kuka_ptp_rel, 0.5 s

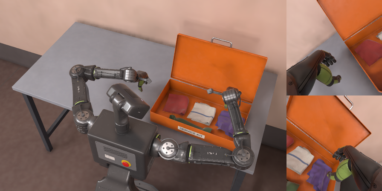R joints 117 81 -99 110 77 -67 32, 485 -389 227, 14 -1 -99, 99 -1 14, 52, tips 15 13 125, 21 80 125, 4 80 125, -12 81 122, -28 83 109. L joints 94 38 -79 122 59 -92 81, 466 95 181, 8 -4 -100, -100 1 -8, 46, tips 15 -16 124, 21 -78 126, 4 -77 125, -13 -78 121, -28 -80 109. Torso joints 335. Base. Camera -749 -446 1562, 61 27 -74, 39 -92 -2

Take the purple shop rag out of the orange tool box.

R: PTP_REL {A1 0.07, A2 -0.08, A3 0.04, A4 0.17, A5 -0.09, A6 -0.16, A7 0.21}
R: GRIP(51.7)
L: PTP_REL {A1 -0.06, A2 0.27, A3 0.04, A4 0.15, A5 -0.01, A6 0.11, A7 -0.06}
L: GRIP(46.4)
SET_base({forward 9.1, left -106.2, turn_left -0.23})
